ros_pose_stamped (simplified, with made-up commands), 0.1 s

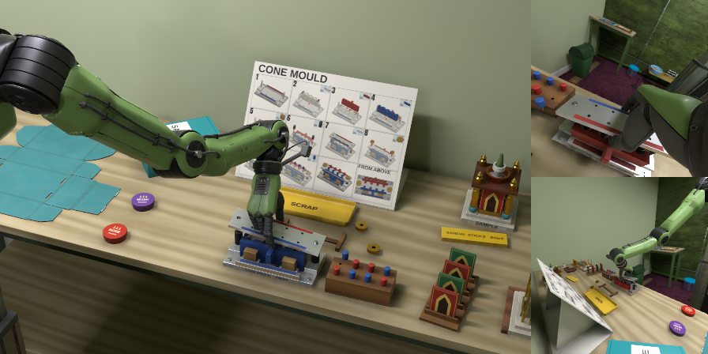R 412 -464 71, 0 -22 -98, -100 3 -1, 23, tips 15 22 124, 16 75 125, 6 45 63, -10 43 56. Base. Camera -879 -886 1180, 77 27 -57, 33 -94 1
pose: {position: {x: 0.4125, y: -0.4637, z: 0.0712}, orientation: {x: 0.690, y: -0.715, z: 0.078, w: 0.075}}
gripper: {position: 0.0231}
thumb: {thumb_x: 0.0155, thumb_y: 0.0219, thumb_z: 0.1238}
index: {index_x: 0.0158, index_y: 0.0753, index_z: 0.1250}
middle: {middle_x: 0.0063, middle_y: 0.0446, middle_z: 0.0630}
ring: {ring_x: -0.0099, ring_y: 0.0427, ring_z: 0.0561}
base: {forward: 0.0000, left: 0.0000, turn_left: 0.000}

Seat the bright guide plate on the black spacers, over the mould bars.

pose: {position: {x: 0.4131, y: -0.4639, z: 0.0679}, orientation: {x: 0.691, y: -0.715, z: 0.079, w: 0.075}}
gripper: {position: 0.0259}
thumb: {thumb_x: 0.0154, thumb_y: 0.0193, thumb_z: 0.1238}
index: {index_x: 0.0158, index_y: 0.0778, index_z: 0.1249}
middle: {middle_x: 0.0063, middle_y: 0.0447, middle_z: 0.0629}
ring: {ring_x: -0.0098, ring_y: 0.0427, ring_z: 0.0560}
